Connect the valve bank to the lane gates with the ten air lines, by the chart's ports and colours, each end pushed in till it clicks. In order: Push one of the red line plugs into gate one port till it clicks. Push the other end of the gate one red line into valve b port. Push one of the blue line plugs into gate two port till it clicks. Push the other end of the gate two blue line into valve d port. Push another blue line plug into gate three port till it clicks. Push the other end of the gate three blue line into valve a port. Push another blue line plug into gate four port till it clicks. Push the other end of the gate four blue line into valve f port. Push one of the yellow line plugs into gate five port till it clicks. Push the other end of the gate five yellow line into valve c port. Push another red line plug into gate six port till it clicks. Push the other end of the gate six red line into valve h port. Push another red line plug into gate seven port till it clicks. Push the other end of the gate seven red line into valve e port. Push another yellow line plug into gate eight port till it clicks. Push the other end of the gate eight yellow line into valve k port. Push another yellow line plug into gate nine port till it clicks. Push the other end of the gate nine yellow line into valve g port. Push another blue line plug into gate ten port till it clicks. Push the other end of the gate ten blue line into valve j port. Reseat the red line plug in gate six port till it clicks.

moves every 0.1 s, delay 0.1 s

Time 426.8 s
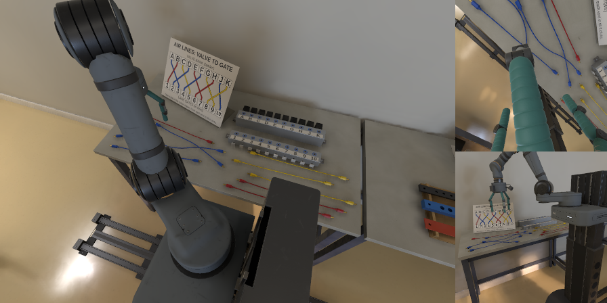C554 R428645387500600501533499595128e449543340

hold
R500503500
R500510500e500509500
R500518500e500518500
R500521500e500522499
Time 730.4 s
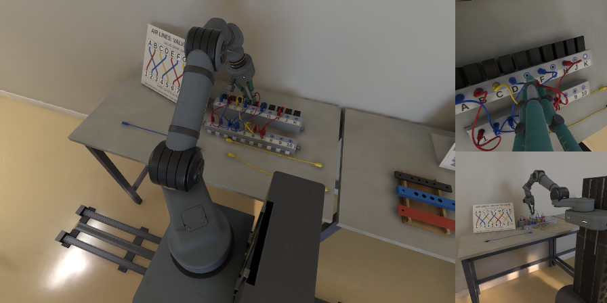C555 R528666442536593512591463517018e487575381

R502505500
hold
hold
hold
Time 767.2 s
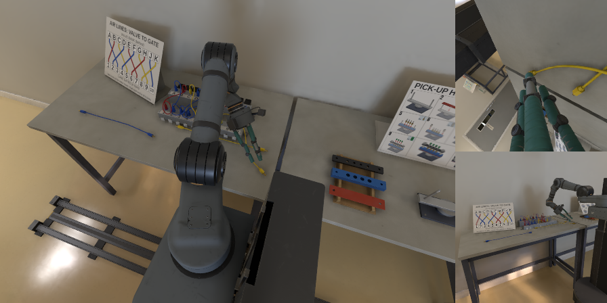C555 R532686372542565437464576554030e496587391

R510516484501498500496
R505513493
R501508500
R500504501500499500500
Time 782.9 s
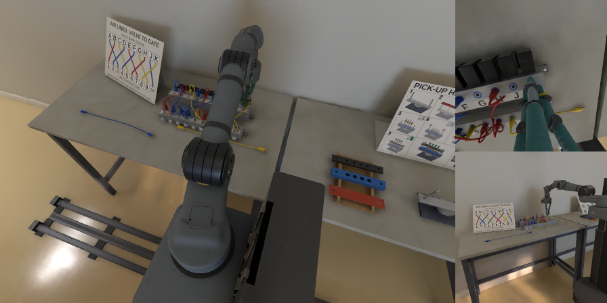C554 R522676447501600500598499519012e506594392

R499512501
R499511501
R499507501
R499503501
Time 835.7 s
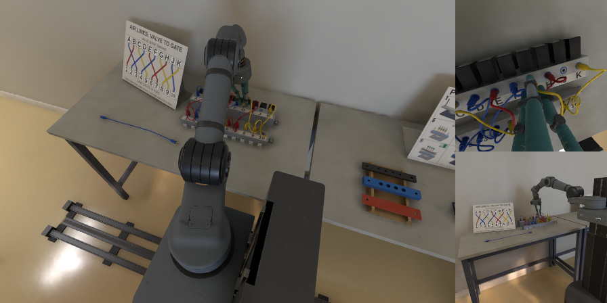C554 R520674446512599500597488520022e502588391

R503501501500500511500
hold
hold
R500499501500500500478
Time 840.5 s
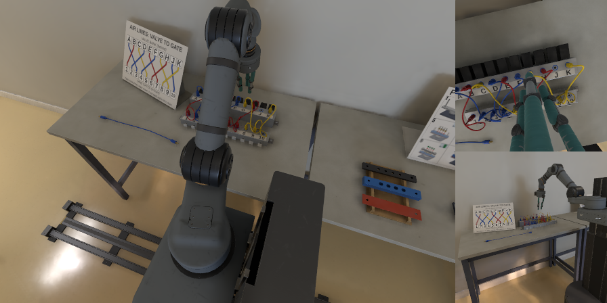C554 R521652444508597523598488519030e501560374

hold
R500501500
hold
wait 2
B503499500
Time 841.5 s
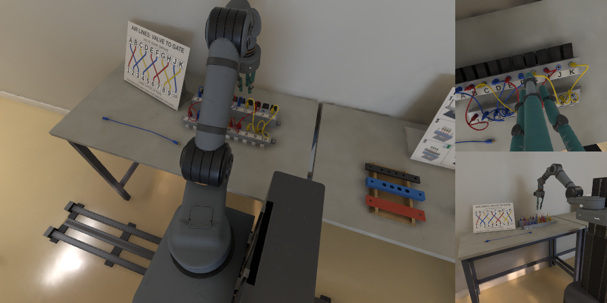C554 R520652444507597523598488519030e497560375

R498501502500500499500 B556500500
B560500500
B561500500
B559500500
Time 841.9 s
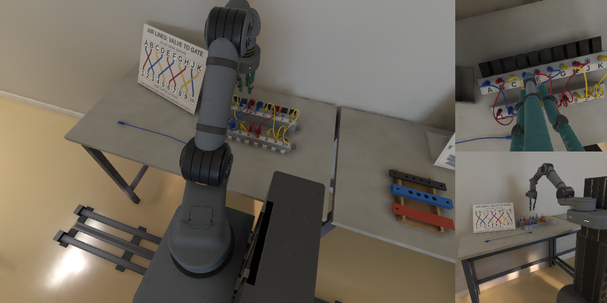C555 R520652444508597523597488519030e497560375

B554500500
B547500501
B537500501
B524500500
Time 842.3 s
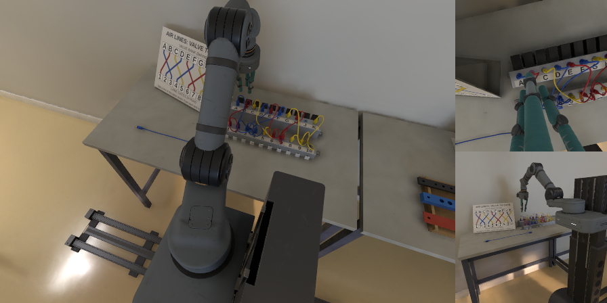C555 R521653444508597523597487519030e499560374

B511500500
hold
hold
hold
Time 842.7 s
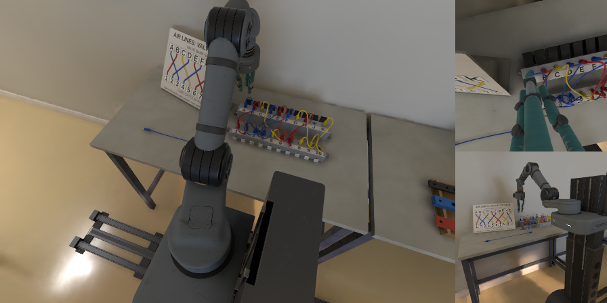C554 R520652444508597523597487518030e500560374

hold
hold
hold
hold
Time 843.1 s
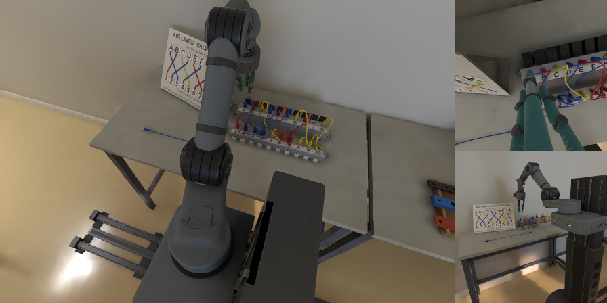C555 R520652444508597523597487519030e501560374

R492501497499502507500
R482502495499504515500
R475502492499504518500
R468503489499504519500
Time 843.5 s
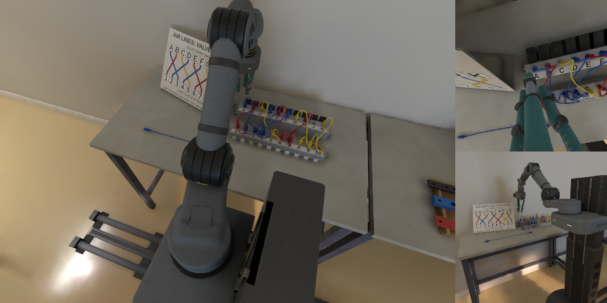C555 R515653442495597522599501515030e504560373

R460505487499504518500
R454507485498504518500
R450509484498504518500
R450510484498504517500
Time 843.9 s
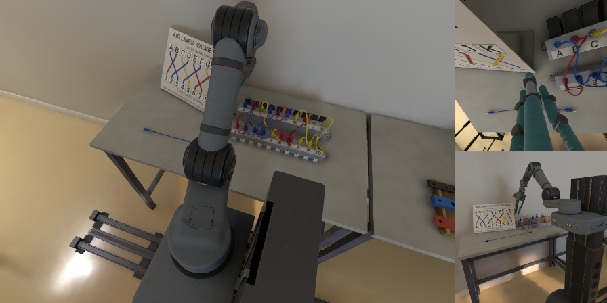C554 R497656436471593521596528509030e503559372

R449510484499504516500
R449511484499504516500
R449511484499504515500
R450512484498504515500
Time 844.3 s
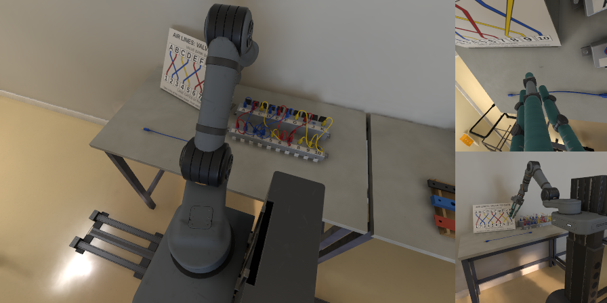C554 R475661430451584522587550502030e499559372

R451514484498503515500
R451515484499503515500
R451516485499504515500
R451517486499504515500
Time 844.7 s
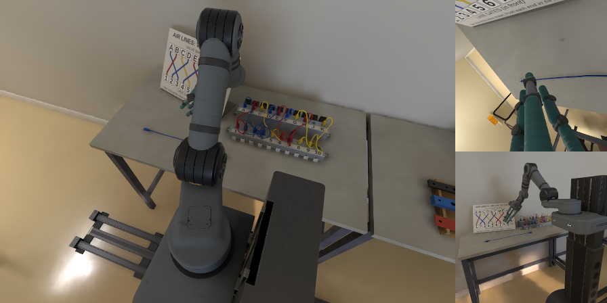C555 R453667423435572524574568497030e493564377

R452519486499504517500
R455521487499504517500
R460523489499504517500
R465524491499504517500
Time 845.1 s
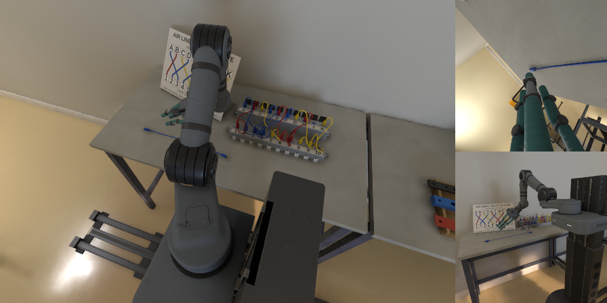C555 R432676417421555527554583491030e488581387

R472526494499504515500
R480525497499503512500
R489516498499502507500
hold
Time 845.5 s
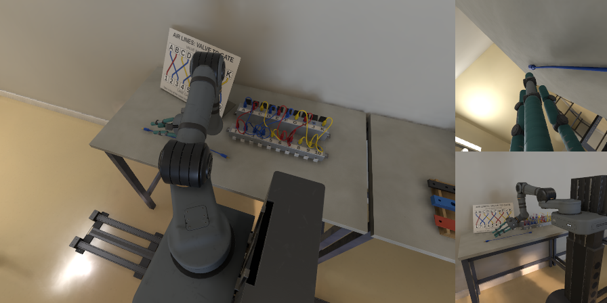C555 R421686415413538530536592488030e485600393

hold
hold
R484503508500499500500
R469507516500498499500
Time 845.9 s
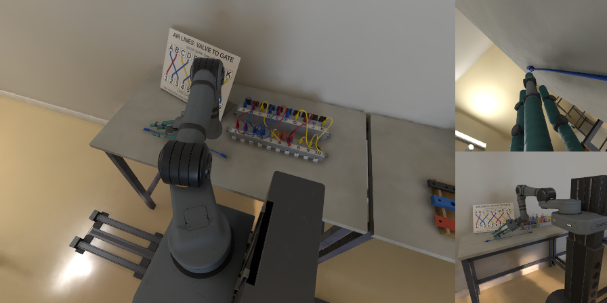C554 R420687415413538531535593487030e483601393

R468511515500498499500
R478512511500499499496
R490510505
R498508501
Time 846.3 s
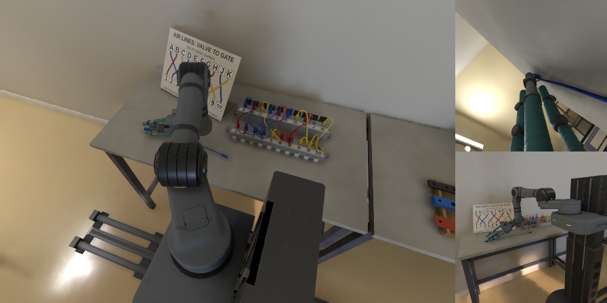C555 R409691421412538528537592488026e474605393

hold
hold
hold
R499502500500500500495
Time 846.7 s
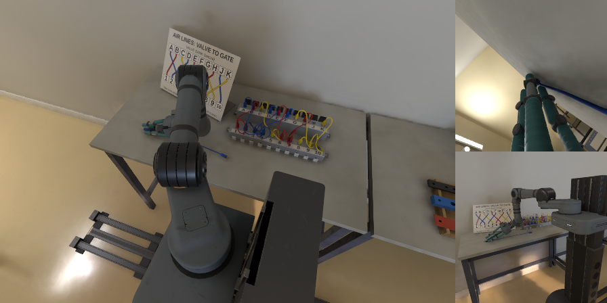C554 R409692421412538528536592489026e473606393

R499503500
hold
hold
R499502500500500500479
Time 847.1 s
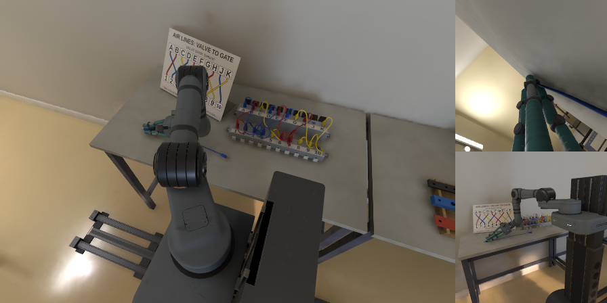C554 R409693421412538529536593489021e473607393

hold
hold
hold
hold
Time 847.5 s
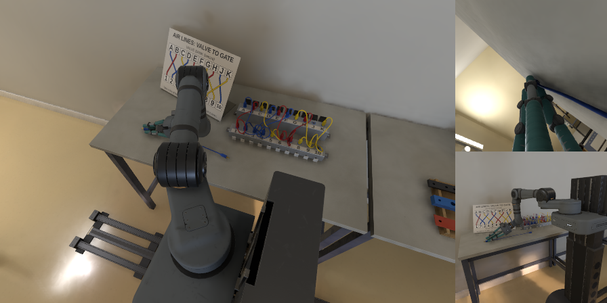C554 R409693421412538529536593489018e473607393

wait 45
R500500500
R500495500
R500489500
R500481499
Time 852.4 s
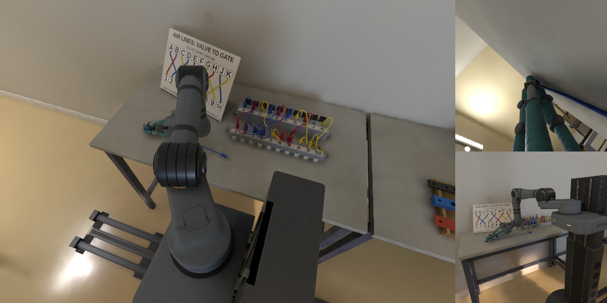C555 R409691421412538529536593489018e473604393

R499477499
R499485500
hold
hold
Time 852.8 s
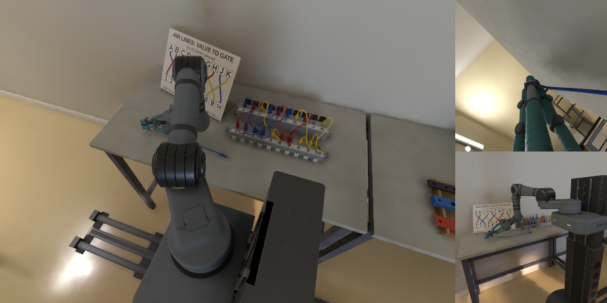C554 R409684421412538529537592489018e473598392

R500500501500500500500
hold
hold
R500500500
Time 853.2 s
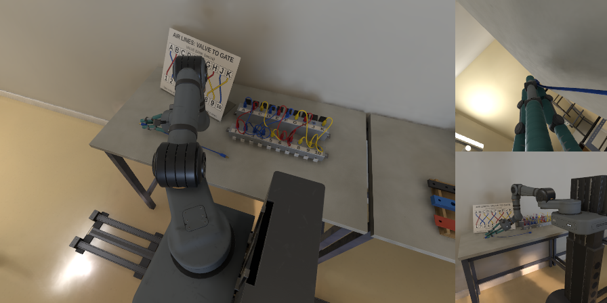C554 R409684421412538529536592489018e473598392

R504491495500500499500
R511475487499499498500
R519469476499499496500
R527473466500498494500
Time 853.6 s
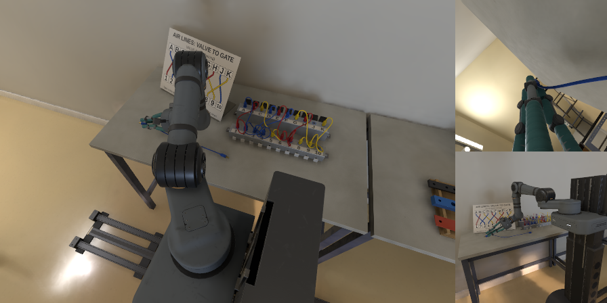C555 R412677417413541528539591488018e476587389

R533480463499497492500
R537486464499496491500
R541489467499495490500
R545492470498496490500
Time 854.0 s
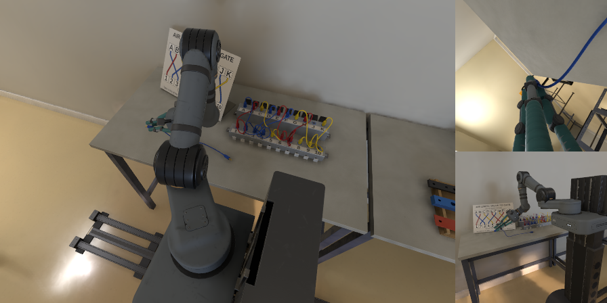C555 R427669401418552526551585489018e488570380

R548495473498496490500
R550497476499496489500e534476480
R552499479498496489500e531478479
R554499481498496489500e526480473
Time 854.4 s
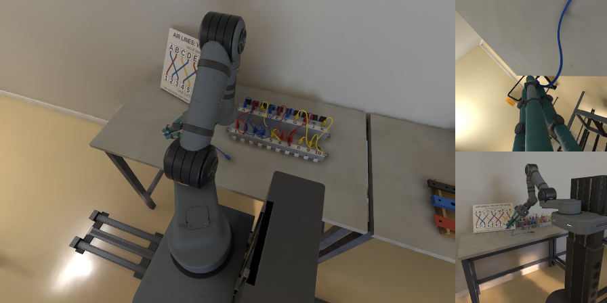C555 R448666390427565521564576491018e502559370

R553500482499497489500e523482472
R552501481499497488500e520483473
R553501482498496489500e515487474
R554500482498496489500e510489473
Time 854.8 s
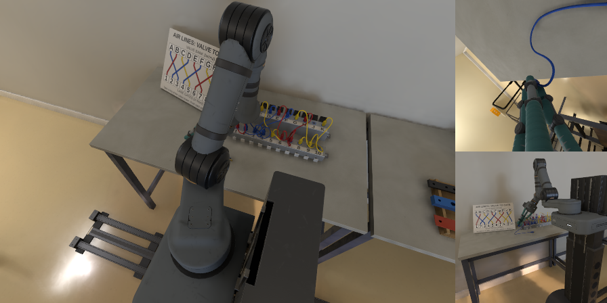C554 R471666382437576518576565493018e511552358

R554501482498497488500e508490475
R553501482499497488500e505492478
R555501482499497488500e505494480
R554501481498497488500e507495483
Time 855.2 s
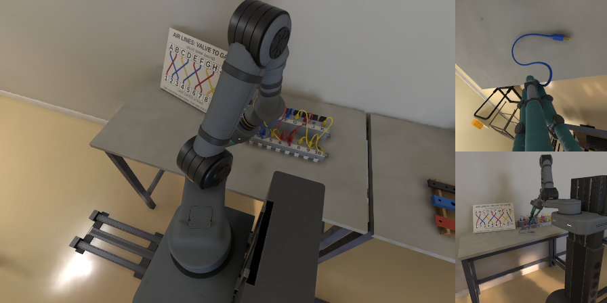C554 R494666374450585515586551496018e515549348

R554501481498496488500
R555501482498497488500
R555501482498497488500
R555501482499497488500
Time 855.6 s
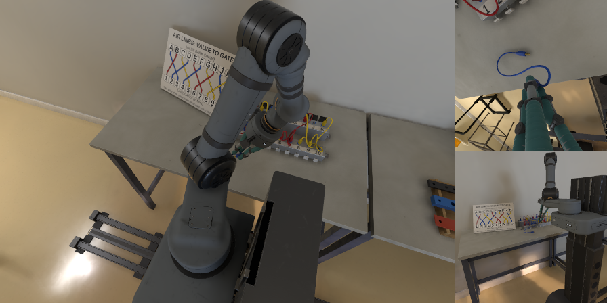C554 R517666366464593511593536499018e520547341

R555501482499497488500
R555501481498497488500
R555501482499497488500
R555501482499497488500
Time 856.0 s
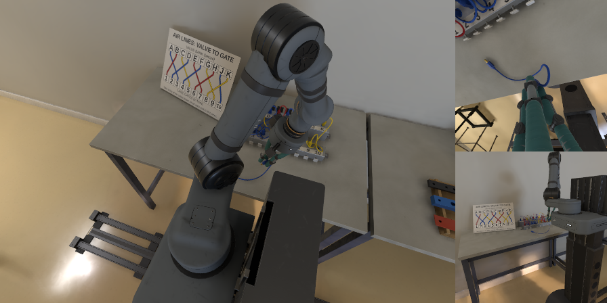C554 R541666358480598509598520503018e526547336

R554501481499497489500
R554501481499497489500
R554501482499498488500
R553500482499498488500
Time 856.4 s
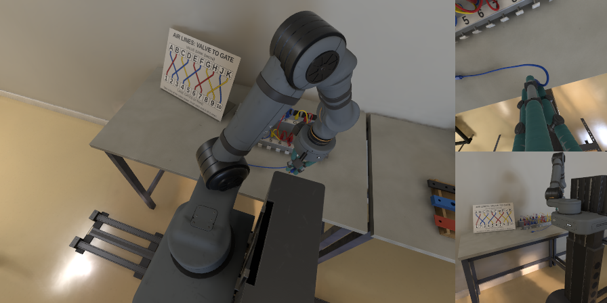C554 R564667350495600507600504507018e533548332

R553500482499497488500
R554500484499497488500
R554499493499497488500
R551498506499497488500
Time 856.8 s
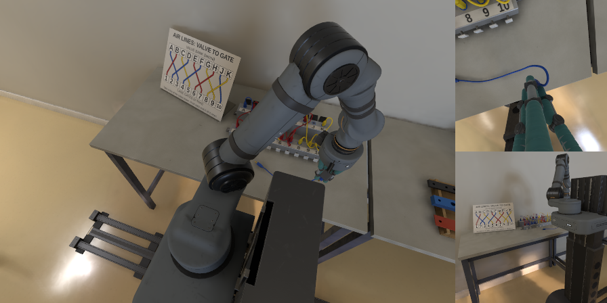C554 R588666342512599506599488511018e541551329

R538497524499498488500
R520496542499498488500
R503495553499497488500
R491495555500497490500
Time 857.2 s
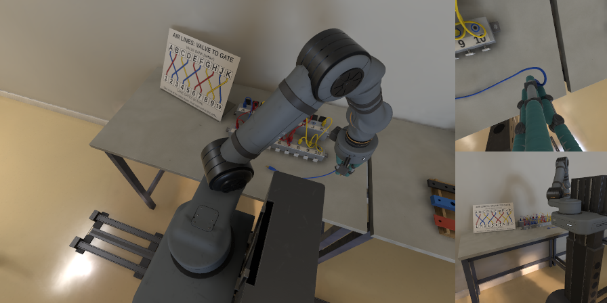C554 R601665355528596505595472516018e539555339

R487497554500498492500
R487500553500499495500
R487505550500500497500
R489512545
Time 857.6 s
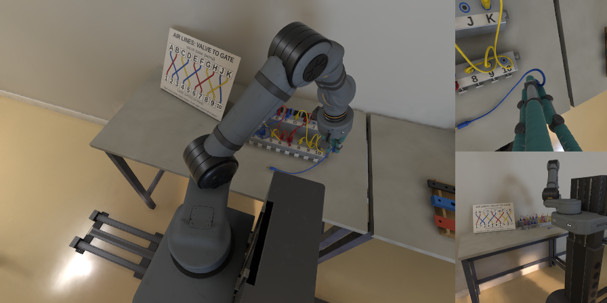C554 R597664378537593506591463518018e531560352

R492518532
R496520517
R499515505
R500507500
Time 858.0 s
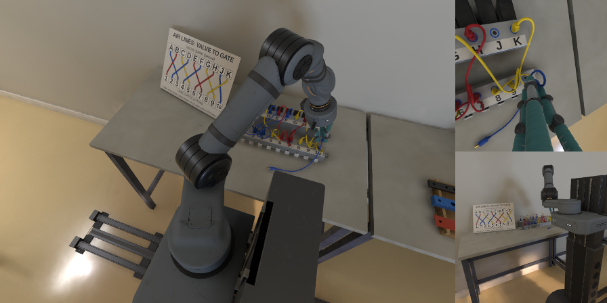C555 R594672390537593505591462518018e530566358

hold
hold
hold
hold
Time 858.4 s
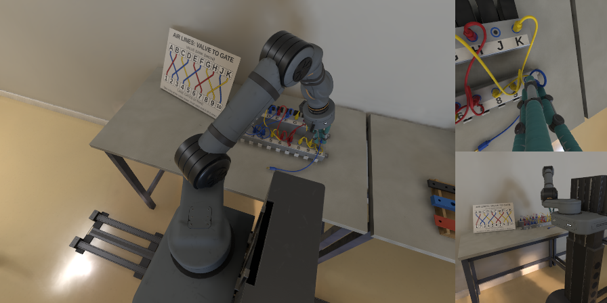C555 R594673390537593506591462518018e531566358

hold
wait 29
R500500501500508500500
R500500502500515500500
R499500503500518499500
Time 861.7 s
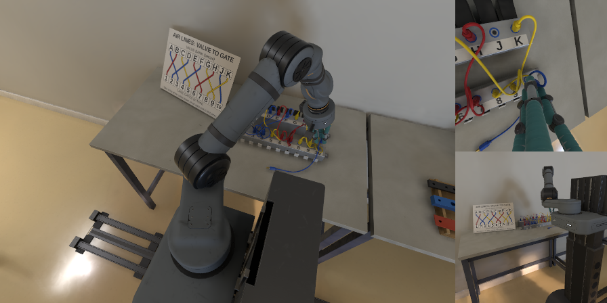C554 R594673390537593503592463510018e530568360

R499501502500519499500
R500501501500519500500
R500501501500518500500
R501501501500518500500
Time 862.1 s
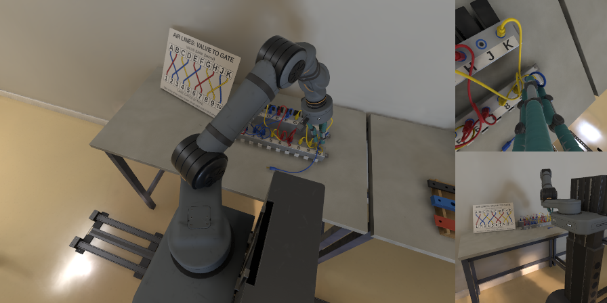C554 R594673391537593492591462484018e530573365

R501501502500518500500
R501502501500518500500
R501501501500518499500
R501501502500518500500
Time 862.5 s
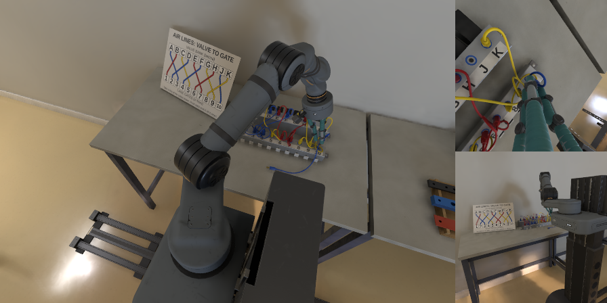C555 R594674391533593482583462459018e532579369

R500501502500516500500
R501501501500510500500
hold
hold
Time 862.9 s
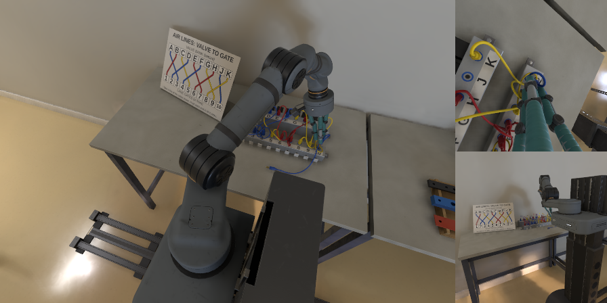C555 R594674392529593476573462444018e535583371

hold
hold
hold
R501500499
R510504495499500500500
